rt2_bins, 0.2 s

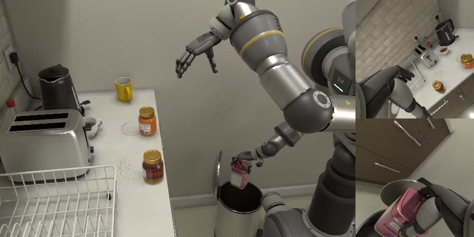R 290 -357 589, 8 -7 -99, 75 -66 11, 77, tips 14 -4 104, 17 88 104, 3 82 106, -11 82 102, -24 78 91. L 600 -7 1294, 0 0 -100, -100 0 0, 81, tips 13 10 103, 18 -89 104, 3 -90 105, -11 -90 102, -24 -88 86. Camera 756 782 1663, -11 -83 -55, -99 13 0

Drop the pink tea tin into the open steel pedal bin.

0 124 123 92 128 128 128 60 128 128 128 128 128 128 128 128 128 128 128 128 128 128 128 128 128 128 128 128 128 0 128 128 128 128 128 128 128 128 128 128 128 128 128 128 128
